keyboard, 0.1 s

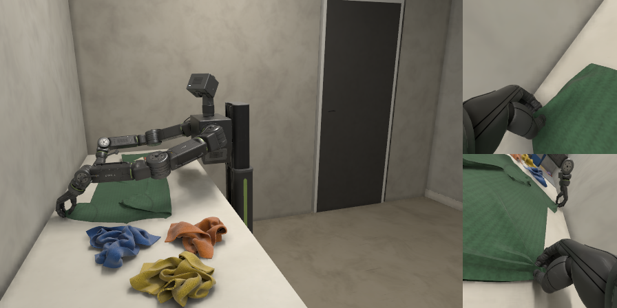R -745 560 1743, 0 100 0, -1 0 -100, 1, tips 14 39 100, 19 52 104, 3 54 104, -10 51 103, -24 53 92. L -696 560 1259, -1 100 0, 100 1 -2, 0, tips 13 -40 99, 17 -53 104, 3 -52 103, -11 -52 102, -23 -54 92. Base. Camera 1372, 0 24 97, 100 2 0

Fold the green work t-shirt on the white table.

R> s1 x1 L> d1 ring 0 1 0 little 0 2 0
